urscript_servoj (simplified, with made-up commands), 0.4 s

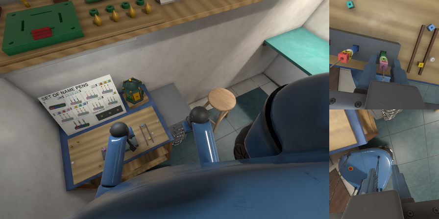R joints 9 -21 134 1 -108 -9, 312 -250 198, 10 0 -100, 0 -100 0, 28. L joints -24 -5 108 -6 -94 31, 416 87 132, 18 3 -98, 13 -99 0, 28. Torso joints 768. Base. Camera 93 -24 927, 47 -18 -87, -35 -94 0
right: servoj([0.1615, -0.3626, 2.3389, 0.0168, -1.8793, -0.1533])
right: rq_move(180)
left: servoj([-0.4263, -0.0847, 1.8798, -0.0992, -1.6398, 0.5431])
left: rq_move(180)
set_torso([0.768])
set_base([0.000, 0.000, 0.0000])

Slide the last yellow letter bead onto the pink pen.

right: servoj([0.1628, -0.3604, 2.3366, 0.0172, -1.8799, -0.1545])
left: servoj([-0.5854, -0.1225, 1.9549, -0.1882, -1.7026, 0.9236])
set_base([0.000, 0.000, 0.0004])
